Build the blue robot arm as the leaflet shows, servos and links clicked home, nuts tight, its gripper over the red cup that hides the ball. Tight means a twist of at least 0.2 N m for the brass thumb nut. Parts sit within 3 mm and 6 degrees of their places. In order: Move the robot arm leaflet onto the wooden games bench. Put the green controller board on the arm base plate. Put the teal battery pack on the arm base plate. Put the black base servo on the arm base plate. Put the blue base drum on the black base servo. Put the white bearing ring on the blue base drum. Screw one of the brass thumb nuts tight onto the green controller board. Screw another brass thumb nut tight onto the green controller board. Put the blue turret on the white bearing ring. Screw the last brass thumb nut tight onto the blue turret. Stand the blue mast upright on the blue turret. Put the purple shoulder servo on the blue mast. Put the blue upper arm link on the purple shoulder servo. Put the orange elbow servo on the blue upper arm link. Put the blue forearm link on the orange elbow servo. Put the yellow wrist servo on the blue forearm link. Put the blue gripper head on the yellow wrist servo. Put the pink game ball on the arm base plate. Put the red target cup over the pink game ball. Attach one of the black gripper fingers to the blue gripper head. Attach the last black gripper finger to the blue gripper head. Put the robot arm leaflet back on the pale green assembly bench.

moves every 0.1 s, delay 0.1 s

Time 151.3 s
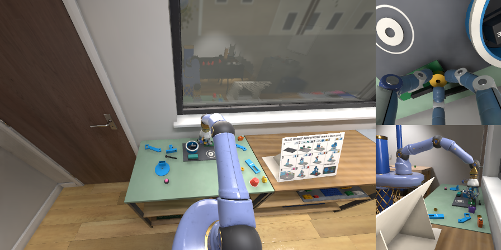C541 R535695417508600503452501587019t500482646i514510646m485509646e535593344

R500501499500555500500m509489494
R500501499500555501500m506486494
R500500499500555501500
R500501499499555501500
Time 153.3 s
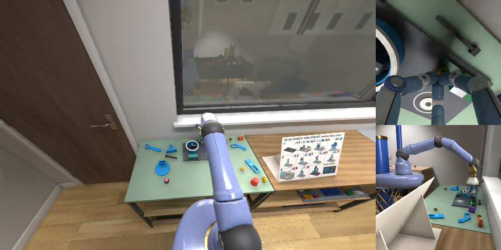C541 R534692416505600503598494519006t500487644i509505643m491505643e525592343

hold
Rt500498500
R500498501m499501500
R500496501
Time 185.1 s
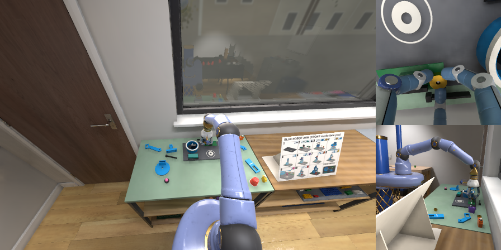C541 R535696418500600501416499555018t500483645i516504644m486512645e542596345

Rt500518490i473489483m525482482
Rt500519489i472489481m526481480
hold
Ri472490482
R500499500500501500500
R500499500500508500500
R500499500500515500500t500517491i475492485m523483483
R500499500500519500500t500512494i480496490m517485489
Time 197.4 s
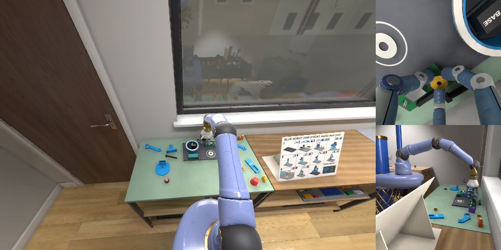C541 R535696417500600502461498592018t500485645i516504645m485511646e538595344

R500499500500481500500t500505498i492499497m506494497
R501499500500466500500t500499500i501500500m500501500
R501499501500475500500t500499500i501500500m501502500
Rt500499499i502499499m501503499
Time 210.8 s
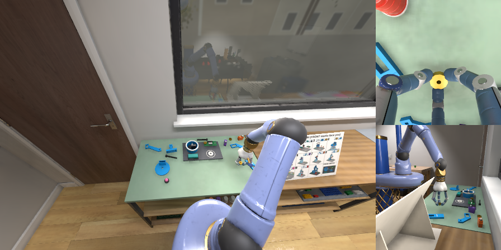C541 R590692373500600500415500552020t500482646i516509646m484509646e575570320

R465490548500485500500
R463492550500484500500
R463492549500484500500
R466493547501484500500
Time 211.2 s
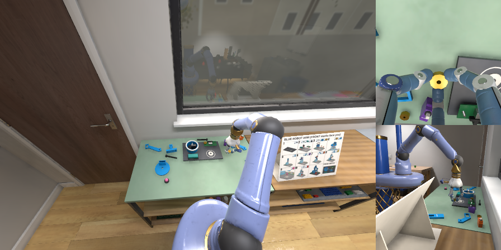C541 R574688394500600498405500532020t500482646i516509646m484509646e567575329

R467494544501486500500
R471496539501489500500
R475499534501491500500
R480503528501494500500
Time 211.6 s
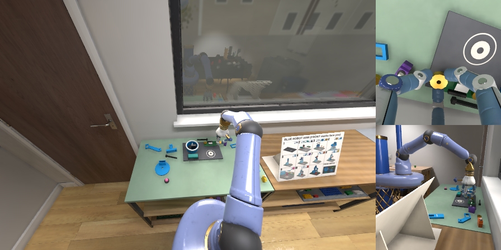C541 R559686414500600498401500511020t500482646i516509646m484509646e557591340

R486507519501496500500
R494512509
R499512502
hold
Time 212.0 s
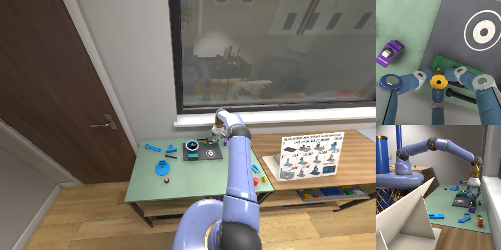C541 R556689419500600499400500507020t500482646i516509646m484509646e554598343

hold
hold
hold
R500503500501500500500
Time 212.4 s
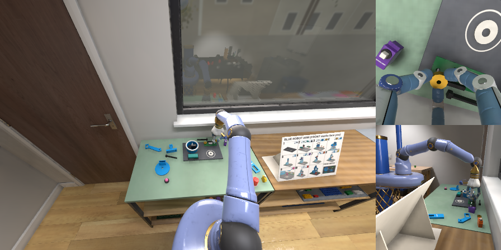C541 R556690419500600499400500507020t500482646i516509646m484509646e554599343

R500506500502500500500
R501505500502500500500
hold
hold
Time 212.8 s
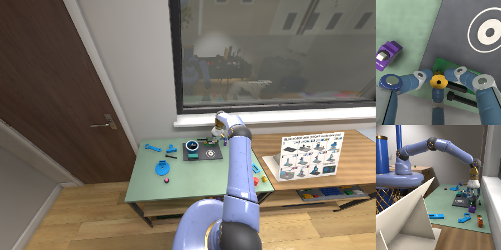C541 R556692419500600501400500507020t500482646i516509646m484509646e555598343

hold
R500501500
R499503500
R499505500501500500500
R500505500m510496495
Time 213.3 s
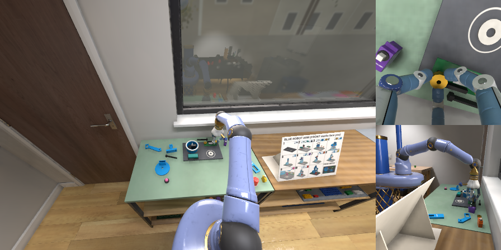C541 R556693419500600501400500507020t500482646i516509646m484509646e554599343

R501505500
R500505500
R500504500
R500499500
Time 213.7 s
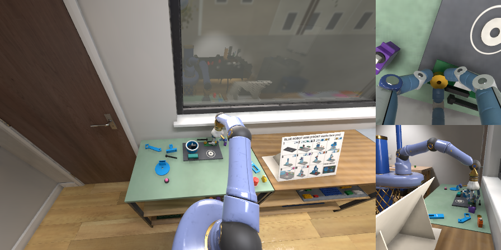C541 R556695419500600502400500507020t500482646i516509646m484509646e555599343

hold
hold
hold
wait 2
R500500499500523500500t500508497i488494495
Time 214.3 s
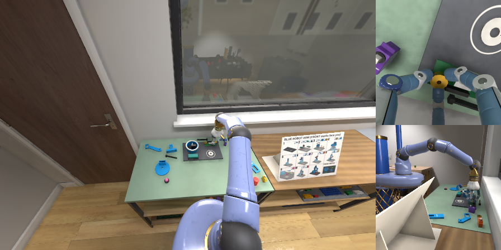C541 R556695419500600502400500507020t500483646i516509646m484509646e555599343

R500500499500545501500i488494494m511495495
R500500500500553501500
R500500500500554501500
R500501501500554501500t500506497i488501496m509491495
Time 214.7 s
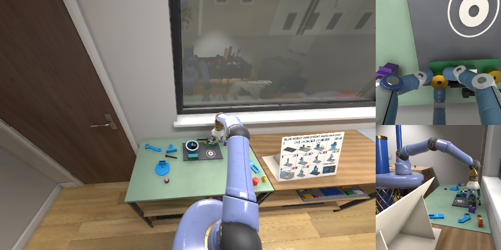C541 R556695419500600502418499557019t500483646i517505645m486512646e552598344

R500501501500554501500t500507496i486505496m508487494
R500501501500554501500i485508496m507486494
R501502501500554501500i486510497m507485494
R501502500499555500500t501508497m507485494
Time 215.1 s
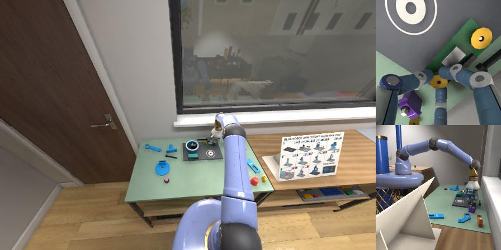C541 R555695419500600502485498599018t500483645i516500644m486513646e548598344

R502501500499554500500
R502501500500554501500
R503502499500550501500
R503501499499532500500
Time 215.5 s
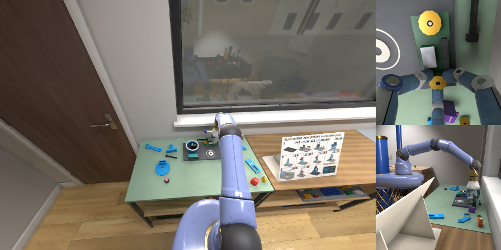C541 R555695419500600503562498579019t500483646i514508645m482509647e544598345

Rm512490493
hold
hold
R502500498500500500500t500504498i494500498m506495497
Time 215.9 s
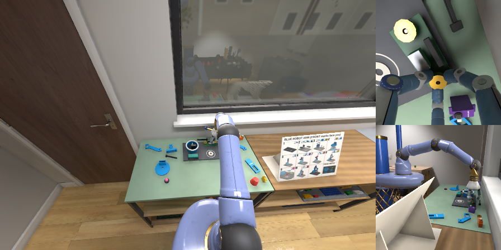C541 R555695420500600502581499558019t500483646i514509645m483509646e543598345

R502499498500497500500t500499500i499500500m500499500
R502497499500478499500i501500500m499500500
R502495498500458499500t500498500i501501500m498500500
R501495498500449499500t500499500i501502500m498501500
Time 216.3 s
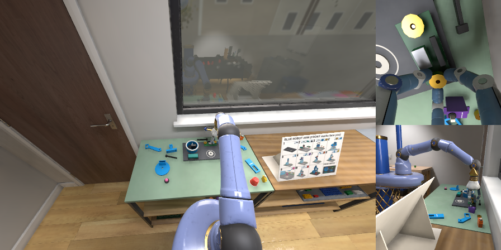C541 R555694419500600502566498575023t500480647i516509646m482509647e543598345

R501496499500449499500t500499499i501501499m498501500
R500498500500448499500
R500499500499448499500t500499500i501500499
R500500500499448499500t500498500i501500500m499501500
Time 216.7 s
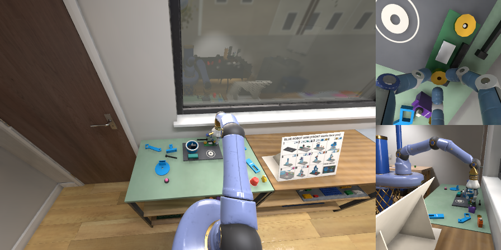C541 R556693419501600502494498600026t500479646i517511645m480510647e547596344

R500500500500449500500t500498501i502501501m500501500
R499499500500449500500m500501500
R500500500500449499500i502501501m500501500
R500500500500449499500t500499500
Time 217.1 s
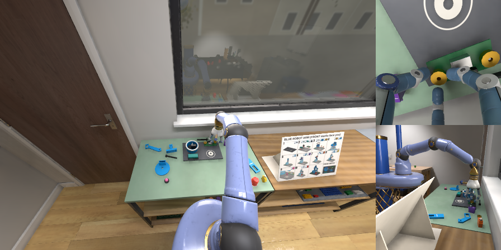C541 R555693419500600502426499567029t500477647i519511646m480511647e551597344

R500500500500449500500
R500500500500448500500
R500500500500449499500
R500499500500449499500
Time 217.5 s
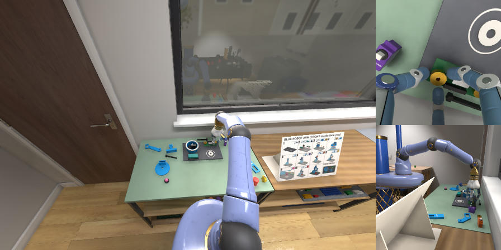C541 R556693419500600501400500496030t500477646i520512646m480511647e554599343

R500499499500448500500
R500500499500448500500
R499500500500449500500
R500500500500449500500
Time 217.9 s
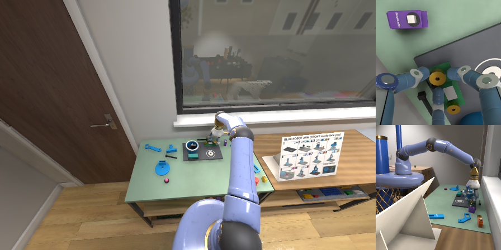C541 R555693419500600501432501426031t500476646i520512646m480511647e557600343

R500500499500452500500
R500502498500470500500m502503500
R500505499m502504500
Rm501504500
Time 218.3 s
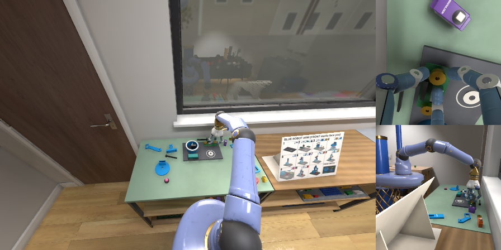C541 R555693419500600501481501402030t500476646i520512646m480510646e559601343

R499503500500500500500m499504501
Rm498504502
Rm496504502
Rt500503500i499499500m498502502
Rt500505500i494496500m501499502
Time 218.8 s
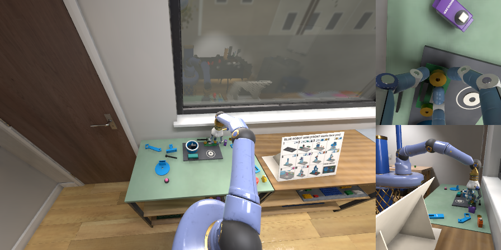C541 R555694419500600501482501402028t500476646i520512646m483510645e559602343

Ri497498500
Rt500505500i496498500m501499501
R500502500500504499500t500502499i498499499
R500502500500522499500t500505498i493496497m504497498
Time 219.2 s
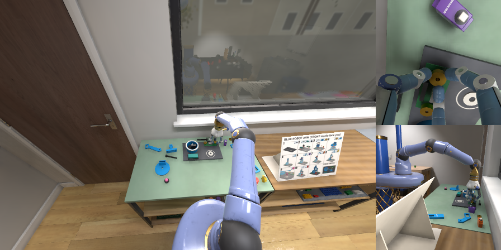C541 R555694419500600501482501402022t500480647i517510647m485509646e559602343

R500501499500542500500t500509496i489493494m509494495
R500501500500551500500t500510495i488494494m509492494
R500501500500552500500m508492495
R500501500500552500500i490495495
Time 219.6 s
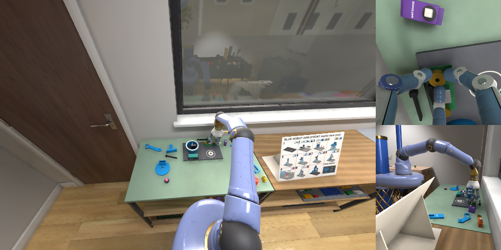C541 R555694419501600501436501424019t500481646i515508646m487510645e557600343

R500501500500552501500t500509496
R501500500499551501500
R501500499499551500500
R500501499500551500500
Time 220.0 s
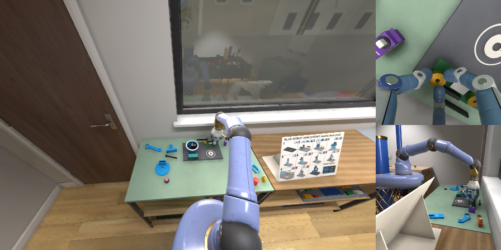C541 R555694419500600501400500492019t500481646i515509646m486510645e554599344

R501501499500552500500
R501501499499552500500
R501501499499551500500e496501501
R500501499500551500500m509490495
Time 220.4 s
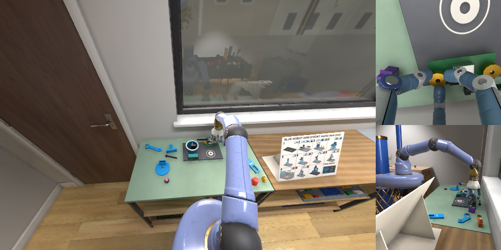C541 R555694419501600501423500564019t500482646i515509645m486510645e550599344

R500502498500552500500
R500502498499552500500
R500501498499551501500
R501501498500552501500m508489495
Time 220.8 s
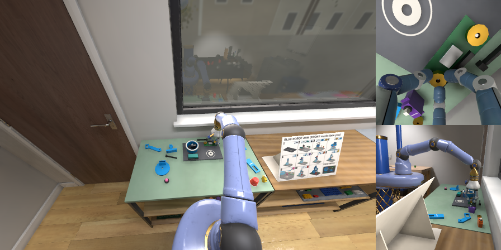C541 R555694419501600501490499600019t500482646i514510645m486510645e548598345

R500501498500552500500
R500501498499552500500
R500501498499548500500
R500501498500529500500
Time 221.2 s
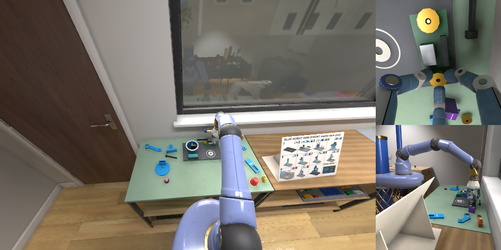C541 R555694419501600501564499577019t500482646i515510646m486510645e544598345

R499501498500511500500
hold
hold
hold
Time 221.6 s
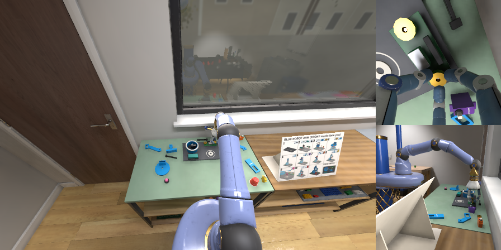C541 R555694419501600501582498557019t500482646i515509646m486510645e543598345

R499500498t500506497i492496496m506493496
R499499498500495501500t500502499i497498499m502497499
R499498499500477500500t500499500i501500500m499500500
R499497499499458500500t500499500i501500500m499500500
R499497499499449500500t500498500i501500500m499501500
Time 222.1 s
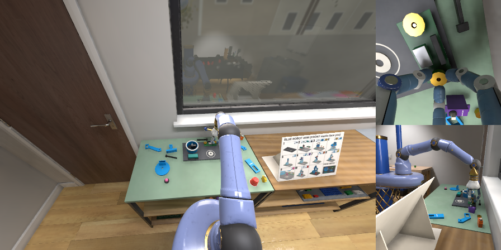C541 R555694419501600501567498574022t500481646i517511646m485510646e543598345

R500498499500447500500t500498500i501500500m499501500
R500499500500448500500t500498500
R500499500500448500500
R500499500500448500500t500499500i501500500m498501500
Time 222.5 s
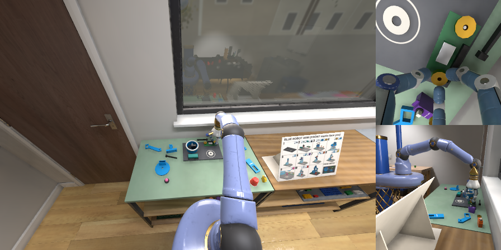C541 R555693419501600501495499600025t500479646i518511646m484511646e547597344

R500499500500448500500t500499500i502501500m497500500
R500500500500449500500
R500500500500448500500t500499501m498500501
R500500500500448500500
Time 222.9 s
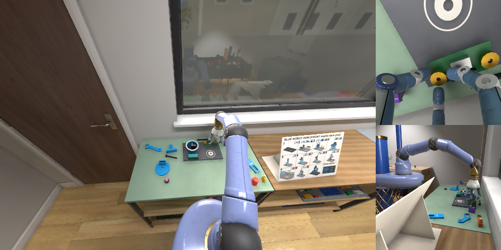C541 R555693419501600501425500567028t500478646i519512646m481511646e551598344

R500500500501448500500i501500500
R500500500501448500500m499500500
R500499500500448499500
R500499500500448499500
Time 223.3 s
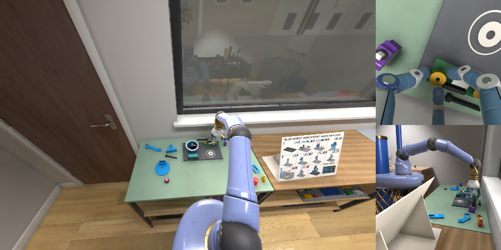C541 R555693419500600501400500494030t500477647i520512646m480512647e554598343

R500500500500449500500
R500500500500448500500
R500500500500448500500
R500499500500448500500
